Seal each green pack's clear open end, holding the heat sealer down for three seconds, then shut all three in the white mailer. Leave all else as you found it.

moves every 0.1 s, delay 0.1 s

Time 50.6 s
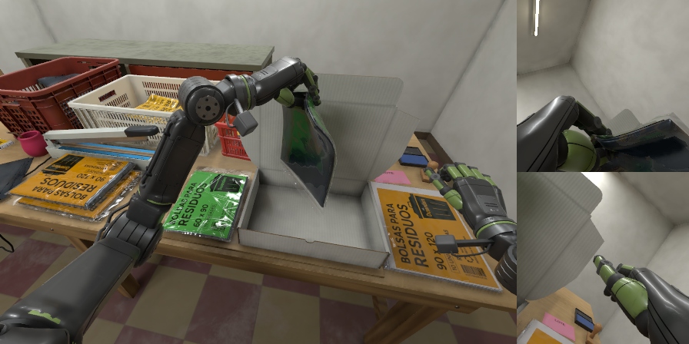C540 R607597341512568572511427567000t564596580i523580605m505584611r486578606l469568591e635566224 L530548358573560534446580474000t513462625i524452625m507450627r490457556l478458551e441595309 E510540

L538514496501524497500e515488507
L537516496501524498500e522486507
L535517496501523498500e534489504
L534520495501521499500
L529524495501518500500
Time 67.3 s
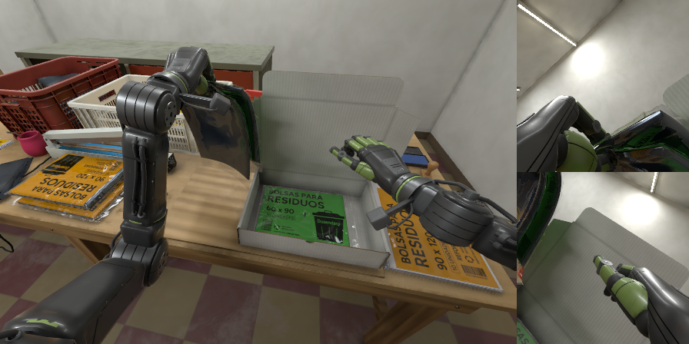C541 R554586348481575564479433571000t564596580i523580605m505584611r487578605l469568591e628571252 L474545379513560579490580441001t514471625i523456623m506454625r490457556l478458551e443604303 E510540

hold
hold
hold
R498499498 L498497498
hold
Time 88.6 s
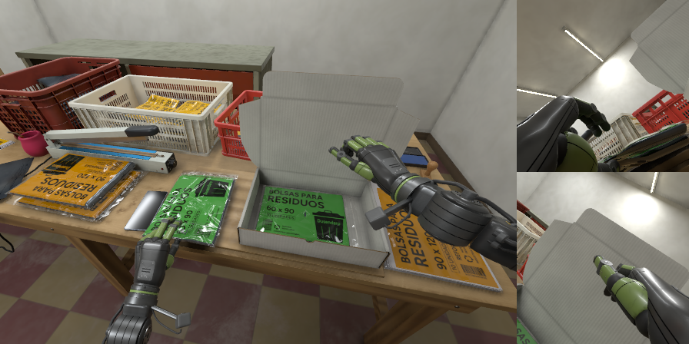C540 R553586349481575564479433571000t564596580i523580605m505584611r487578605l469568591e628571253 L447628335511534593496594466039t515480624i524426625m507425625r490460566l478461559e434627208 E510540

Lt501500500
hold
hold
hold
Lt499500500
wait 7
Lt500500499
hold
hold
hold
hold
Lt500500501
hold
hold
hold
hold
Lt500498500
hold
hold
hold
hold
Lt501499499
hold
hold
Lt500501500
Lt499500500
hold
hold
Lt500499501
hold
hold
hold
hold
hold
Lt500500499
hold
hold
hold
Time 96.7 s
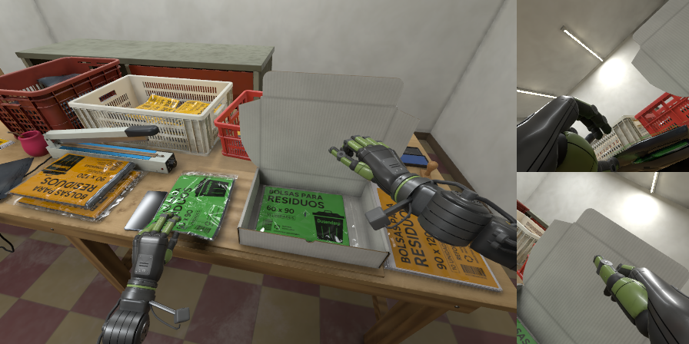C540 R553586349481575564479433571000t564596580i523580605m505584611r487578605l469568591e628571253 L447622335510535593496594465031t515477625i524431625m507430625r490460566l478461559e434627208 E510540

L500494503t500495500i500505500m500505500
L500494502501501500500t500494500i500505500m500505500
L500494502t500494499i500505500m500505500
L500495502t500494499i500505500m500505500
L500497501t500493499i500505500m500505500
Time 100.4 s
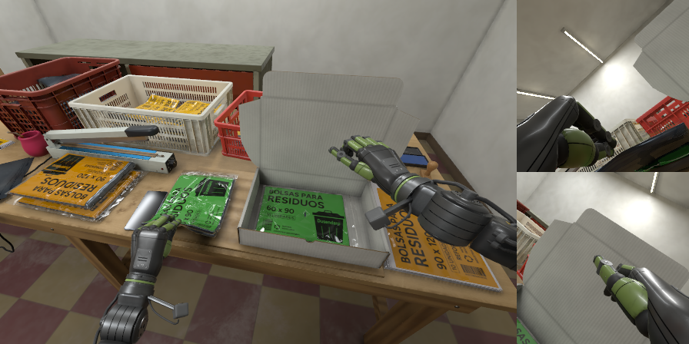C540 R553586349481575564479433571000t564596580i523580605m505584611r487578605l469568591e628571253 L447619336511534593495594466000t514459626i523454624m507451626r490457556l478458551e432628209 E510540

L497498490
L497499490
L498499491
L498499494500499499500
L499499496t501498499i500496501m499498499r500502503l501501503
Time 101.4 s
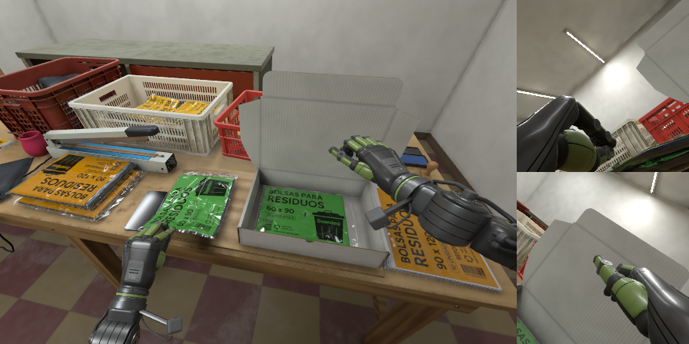C540 R553586349481575564479433571000t564596580i523580605m505584611r487578605l469568591e629571253 L446619330511534593496594466000t514460625i523453625m506449625r490459563l479461557e432624203 E510540

Lt502493498m500502499r500500499l500500499
Lr500500498
Lr500500498l500500498
Lt501495499
hold
Lm500501500l501500500
Lt501496499i501497501r500500501l501500501
hold
Lr500500502l500500501
Ll500500501
hold
Li500498500
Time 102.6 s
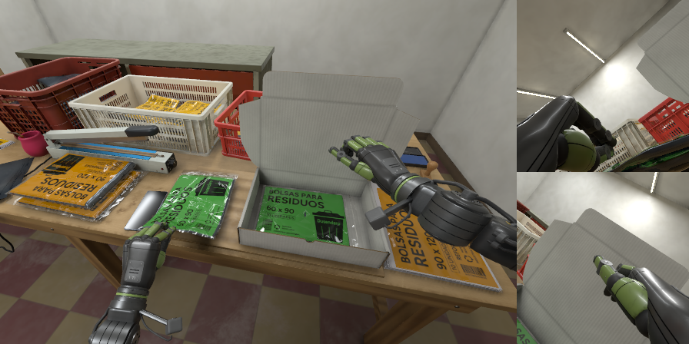C540 R553586349481575564479433571000t564596580i523580605m505584611r487578605l469568591e628571253 L446619330511534593496594466000t514459625i524452625m506450625r490459564l479461558e432624203 E510540

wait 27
Li501497500
hold
hold
L500500500499500500500i501496501
L500501500498500500500t500501499i502493501m500497500
L500502500497500500500t500510500i503486502m500489501r500500501l500500501
L500503500496500501500t500517499i503479501m500484500r500500502l500500502
L500503500496500501500t500517500i501481500m500483500
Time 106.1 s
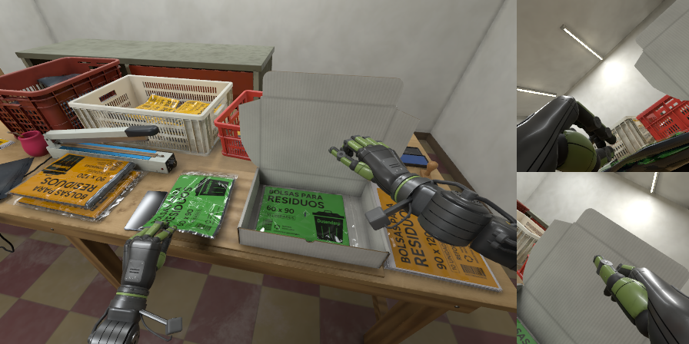C540 R553586349481575564479433571000t564596580i523580605m505584611r487578605l469568591e628571253 L446620330510537592496593463005t514464624i525445627m506443626r490459565l479461558e432624203 E510540

L500503500496500500500i499488499
L500503500495500500500t501504500i498495499
L500504500495500501500
L500504501495500501500
L500503501495500500500t500499500i499501500
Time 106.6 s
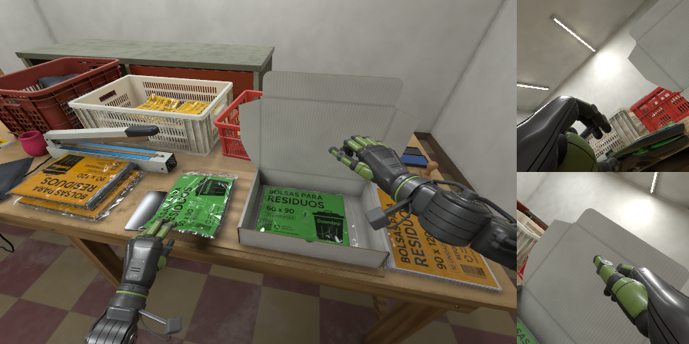C540 R553586349481575564479433571000t564596580i523580605m505584611r487578605l469568591e628571253 L446622330510545589495589455033t515477624i524429625m506430625r490459566l478461560e431624202 E510540

L500503503496500500500
L500504504
L500505507499500500500
L501505509499500500500
L501505509
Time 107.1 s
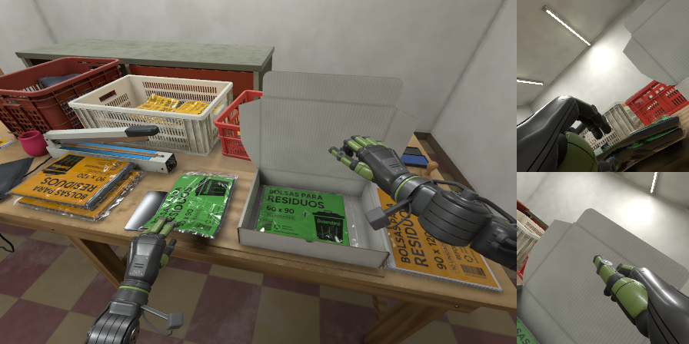C540 R553586349481575564479433571000t564596580i523580605m505584611r487578605l469568591e628571253 L447625332510550586495587450032t515477624i523430625m506429625r490459566l478461560e431625204 E510540

L501505508
L500503506
L500502504
hold
hold
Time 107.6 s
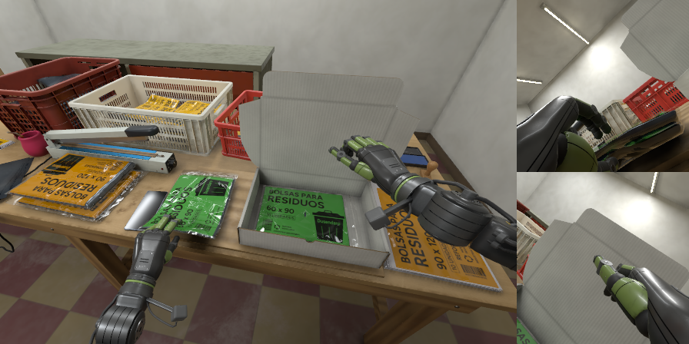C540 R553586349481575564479433571000t564596580i523580605m505584611r487578605l469568591e629571253 L447627335510550586494586450032t515477624i523430625m506429625r490459566l478461560e431627208 E510540

L500499500
hold
hold
Lt500496500i500505500m500505500
hold
Lt500496500i500505500m500505500
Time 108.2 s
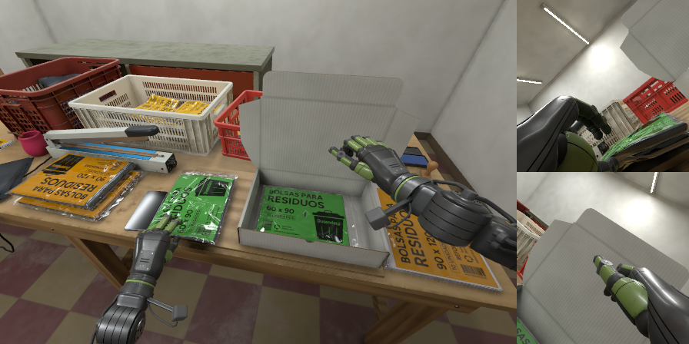C540 R553586349481575564479433571000t564596580i523580605m505584611r487578605l469568591e629571253 L447627336510550586494586450029t515476624i523432626m506432625r490459566l478461560e431627208 E510540

Lt500496500i500505500m500505500
Lt500496500i500505500m500505500
Lt500496500i500506500m500505500
Lt500495500i500506500m500505500
Lt500495500i500506500m500505500
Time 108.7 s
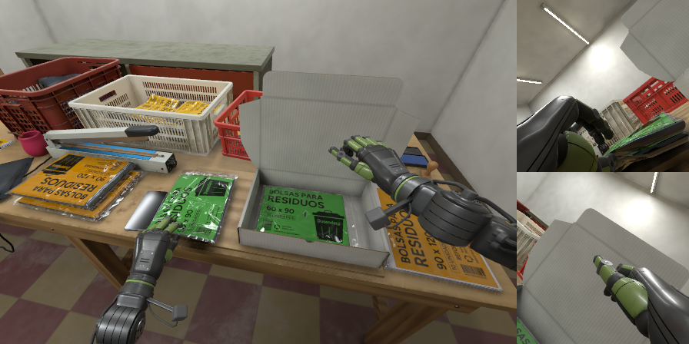C540 R553586349481575564479433571000t564596580i523580605m505584611r487578605l469568591e629571253 L447627336510550586494586450016t515471624i523440626m506439625r490459566l478461560e431627208 E510540

Lt500495500i500506500m500505500
Lt500494500i500506500m500506500
Lt500494500i500506500m500506500
Lt500494500i500507499m500506500
Lt500493499m500506499
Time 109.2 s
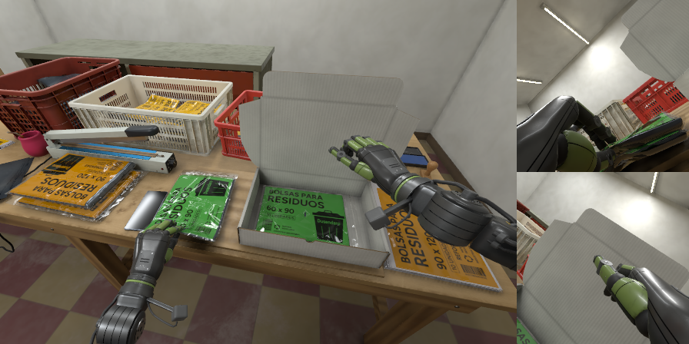C540 R553586349481575564479433571000t564596580i523580605m505584611r487578605l469568591e629571253 L447627336510550586494586450002t515465625i524448626m506448626r490459566l478461560e431627208 E510540

Lt500492499m500505499
Lt501493498m500502499
Lt501489497i498505499m499504498r500500499l500500499
Lt502484494i497507497m499507496r500500497l501500497
Lt501484495i497508497
Lr500500497
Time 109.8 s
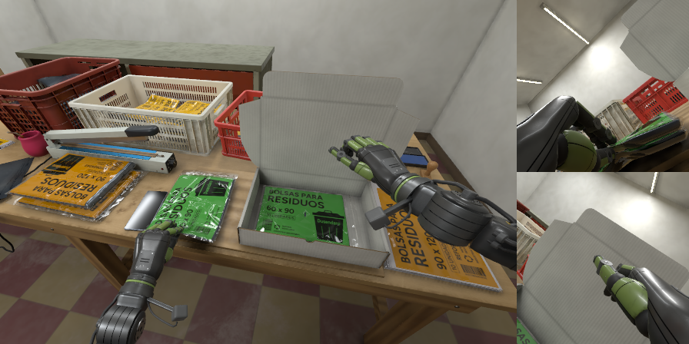C540 R553586349481575564479433571000t564596580i523580605m505584611r487578605l469568591e629571253 L447627336510550586494586450000t515464625i524451625m506450626r490459565l479461559e431627208 E510540

Lr500500497l501500498
Ll500500498
Lr500500497l500500498
Lr500500497l500500498
Ll500499498
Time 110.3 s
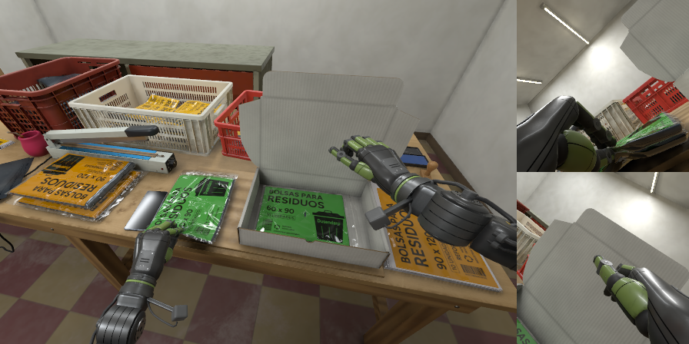C540 R553586349481575564479433571000t564596580i523580605m505584611r487578605l469568591e628571253 L447627336510550586494586450000t513464625i524452625m507451626r490459561l479461555e431627208 E510540

Lr500499497l500499498
Ll500499498
L499500498501500500500
L498500495502500500500r499499499l500499499
L498500492503500500500l500499499
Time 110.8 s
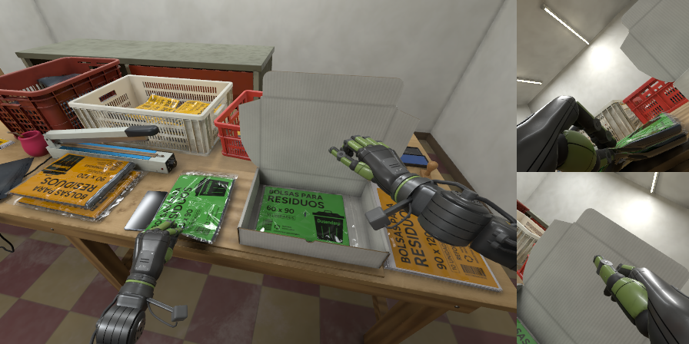C540 R553586349481575564479433571000t564596580i523580605m505584611r487578605l469568591e628571253 L447627335510550586494587451000t513464625i524453625m507450626r491459557l479459552e431627208 E510540

L498501489504500500500r499499499
L498503486505500499500r500499499
L498504485506500499500
L498506485507500499500
L498508485508500499500
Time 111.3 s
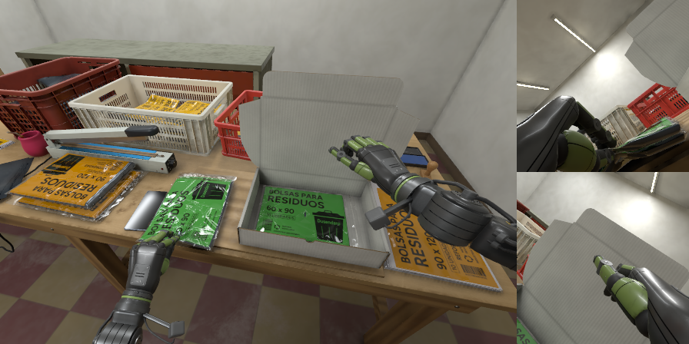C540 R553586349481575564479433571000t564596580i523580605m505584611r487578605l469568591e628571253 L446628329510542590495591458000t512465625i523453625m507451626r490457556l478458551e432624202 E510540

L498510485509500499500
L498510485509500499500
L498509486508500499500
L499507490506500499500
L499504495504500500500t504482495
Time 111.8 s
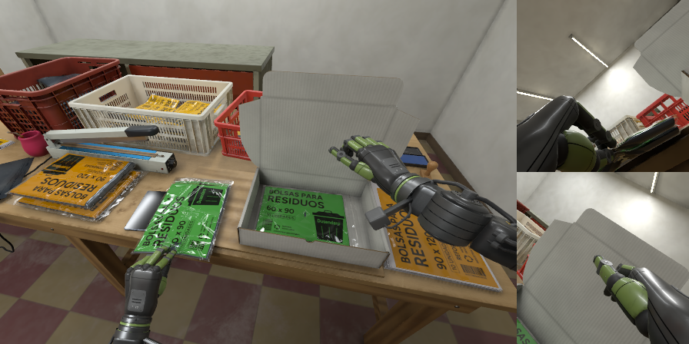C540 R553586349481575564479433571000t564596580i523580605m505584611r487578605l469568591e628571253 L445632321511527596497596473000t512465625i523453624m507450626r490457556l478458551e434622198 E510540

L499501498
hold
Li498506498m498509496
hold
hold
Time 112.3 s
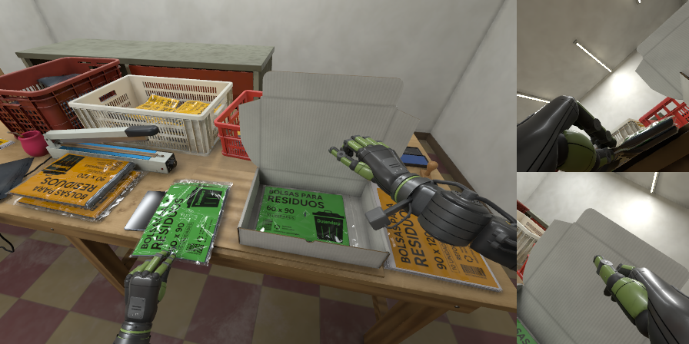C540 R553586349481575564479433571000t564596580i523580605m505584611r487578605l469568591e628571253 L445633320511524597497597476000t513464626i524453625m507449626r490457556l478458551e435622199 E510540

hold
hold
hold
hold
hold
hold
hold
hold
hold
hold
Lt502482494
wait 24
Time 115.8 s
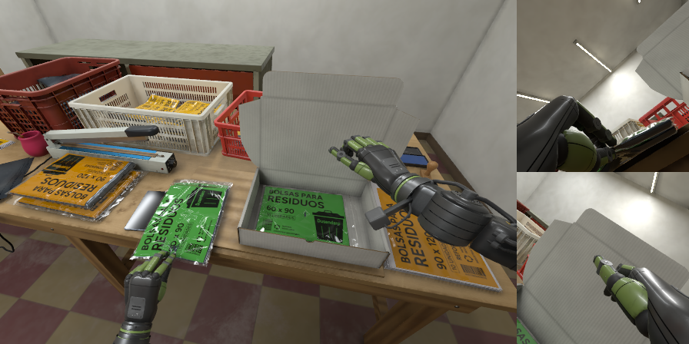C540 R553586349481575564479433571000t564596580i523580605m505584611r487578605l469568591e628571253 L445633320511524596497597476000t515464626i524452625m506450627r490457556l478458551e435622198 E510540

hold
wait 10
L500495501499500500500
L500490501497500500500
L499483503495500500500
L500476504494500500500
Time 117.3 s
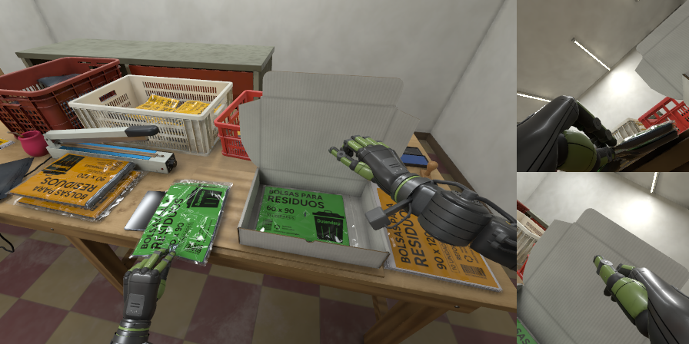C540 R553586349481575564479433571000t564596580i523580605m505584611r487578605l469568591e628571253 L445631320511527596497596473000t514463626i524452625m506450627r490457556l478458551e434622198 E510540

L501470506494500501500
L501469508493500501500
L501467512493500500500
L501468514494500500500
L502469515494500501500
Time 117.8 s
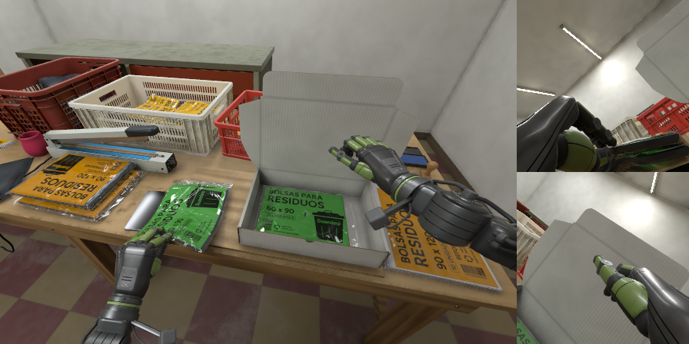C540 R553586349481575564479433571000t564596580i523580605m505584611r487578605l469568591e629571253 L446615325511539591496592461000t514463626i524452625m506449627r490457556l478458551e431621198 E510540

L502470517494499501500
L502472518495499501500
L502474518495500500500
L503476517495500500500
L503478516496500501500
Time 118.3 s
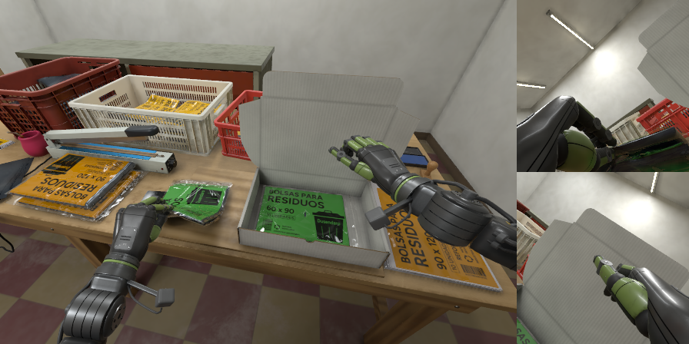C540 R553586349481575564479433571000t564596580i523580605m505584611r487578605l469568591e628571253 L448601335510549586495587451000t514463626i524452625m506449627r490457556l478458551e428627212 E510540

L502484512497500500500
L501489507498500500500
L500494502
hold
L499498499
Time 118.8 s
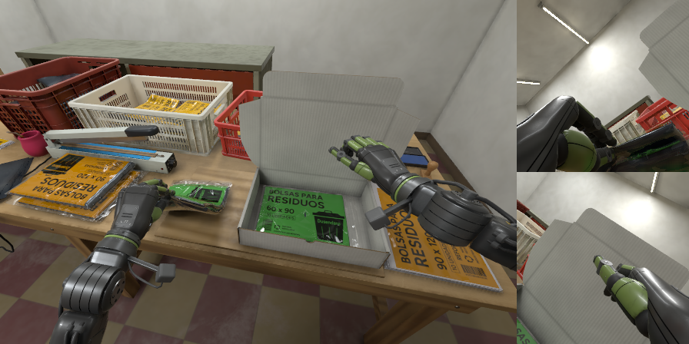C540 R553586348481575564479433571000t564596580i523580605m505584611r487578605l469568591e629571253 L448596339510553584494585447000t514463626i524452625m506449627r490457556l478458551e426631224 E510540

hold
hold
hold
hold
hold
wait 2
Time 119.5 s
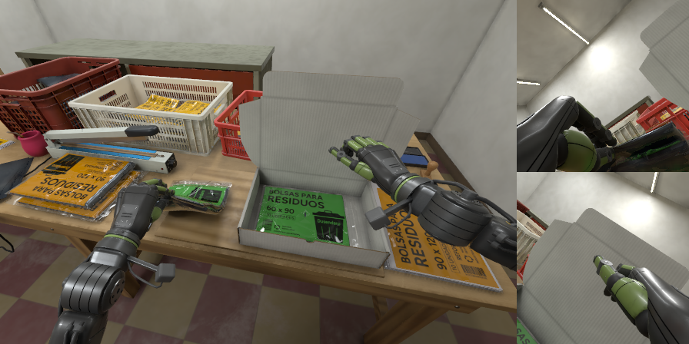C540 R553586349481575564479433571000t564596580i523580605m505584611r487578605l469568591e629571253 L448595340510553584494585447000t515463626i524452625m506449627r490457556l478458551e426631225 E510540

hold
hold
hold
hold
hold
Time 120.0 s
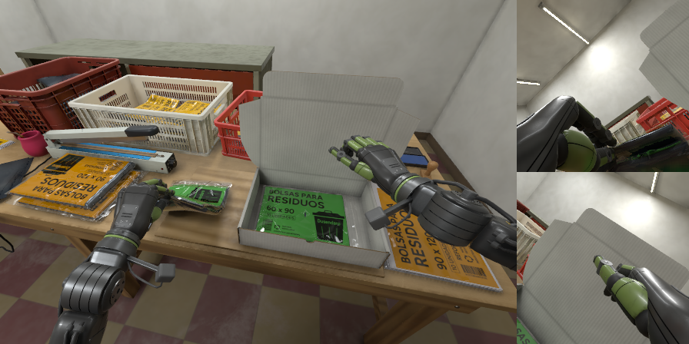C540 R553586349481575564479433571000t564596580i523580605m505584611r487578605l469568591e629571253 L448595340510553584494585447000t514463625i524452625m506449627r490457556l478458551e426631225 E510540

hold
hold
hold
hold
hold
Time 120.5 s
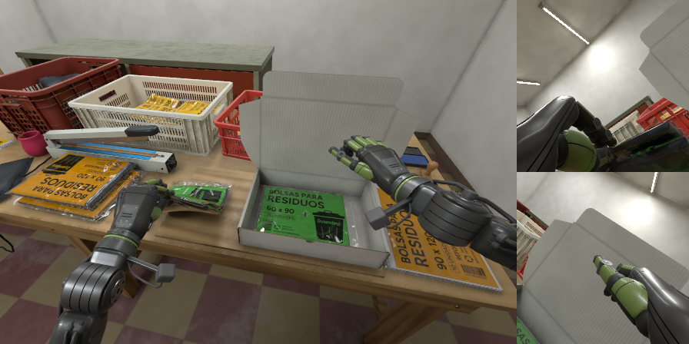C540 R553586349481575564479433571000t564596580i523580605m505584611r487578605l469568591e629571253 L448595340510553584494585447000t513463625i524452625m506449627r490457556l478458551e426631225 E510540

hold
hold
hold
hold
hold
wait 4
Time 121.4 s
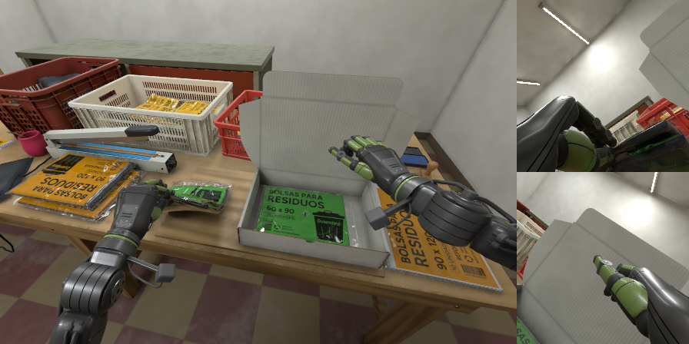C540 R553586349481575564479433571000t564596580i523580605m505584611r487578605l469568591e629571253 L448595340510553584494585447000t513463625i524452625m506450627r490457556l478458551e426631225 E510540

hold
hold
hold
hold
hold
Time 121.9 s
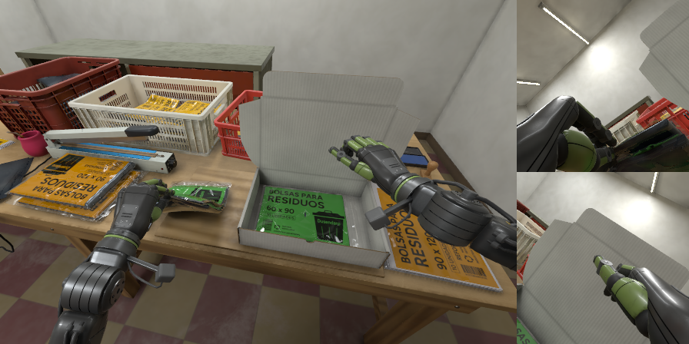C540 R553586349481575564479433571000t564596580i523580605m505584611r487578605l469568591e629571253 L448595340510553584494585447000t514463625i524452625m506449627r490457556l478458551e426631225 E510540

hold
hold
hold
hold
hold
hold
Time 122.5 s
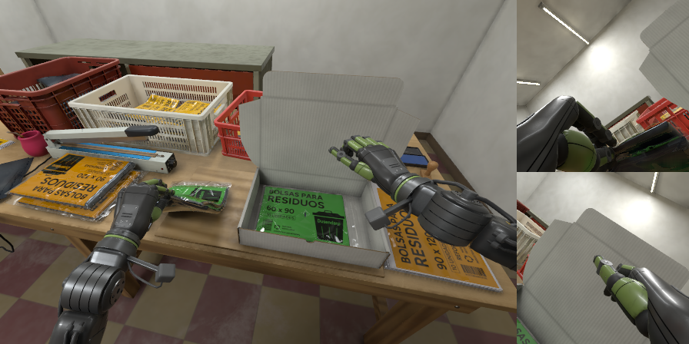C540 R553586349481575564479433571000t564596580i523580605m505584611r487578605l469568591e629571253 L448595340510553584494585447000t514463625i524452625m506450627r490457556l478458551e426631225 E510540

hold
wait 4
L499502496501500500500
L499507492502500500500
L498514487504500500500
L497520482505500500500
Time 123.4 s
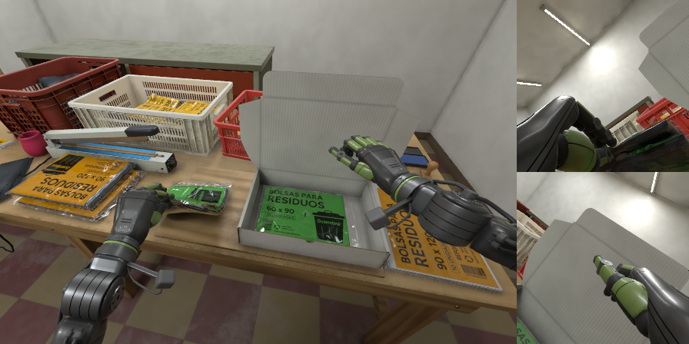C540 R553586348481575564479433571000t564596580i523580605m505584611r487578605l469568591e629571253 L448598337510551585494586449000t514463625i524452625m506450627r490457556l478458551e426630221 E510540

L496524479506500500500
L496526479507500499500
L497528481507500499500
L497529483507500499500
L497529485507500499500
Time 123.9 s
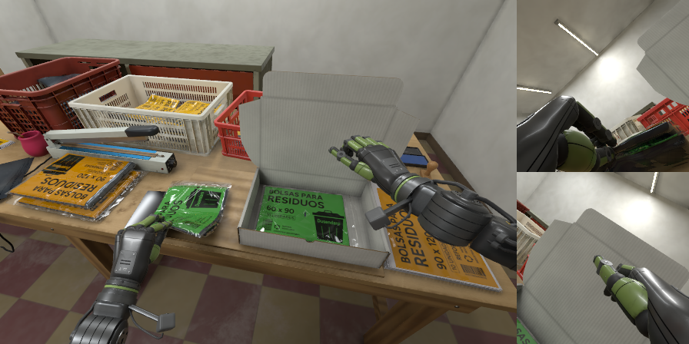C540 R553586349481575564479433571000t564596580i523580605m505584611r487578605l469568591e629571253 L446612327510541591495591459000t514463625i524452625m506450627r490457556l478458551e430623202 E510540

L497529488506500500500
L498527491505501500500
L498525492505501499500
L499523495505501499500
L499521497504501499500
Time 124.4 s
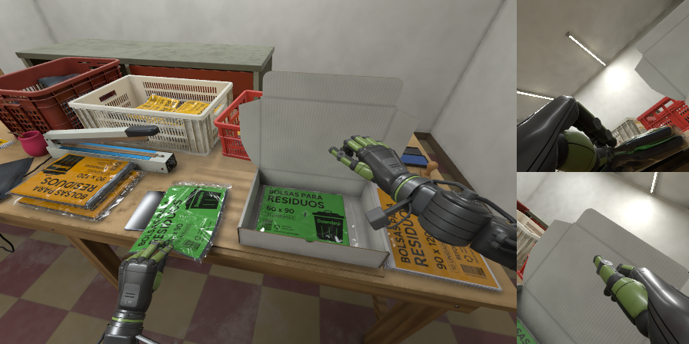C540 R553586349481575564479433571000t564596580i523580605m505584611r487578605l469568591e629571253 L445627321512531594496595469000t513463625i524452625m506450627r490457556l478458551e432620197 E510540

L499515498
L499509499501500500500
L500504500
hold
hold
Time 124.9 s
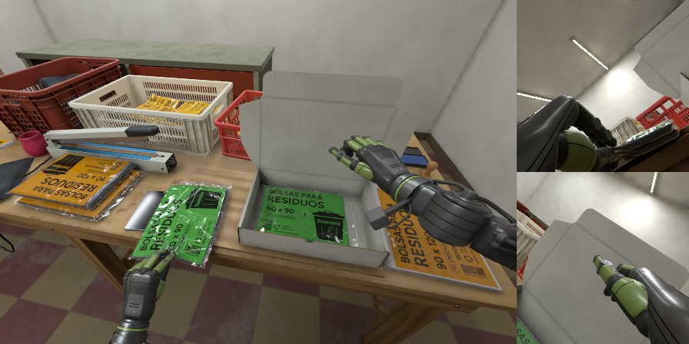C540 R553586349481574564479433571000t564596580i523580605m505584611r487578605l469568591e628571253 L445632320512527595497596473000t514463625i524452625m506449627r490457556l478458551e433621198 E510540

hold
hold
hold
L499500502
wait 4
L501500500 B500502500
L504500500 B500504500
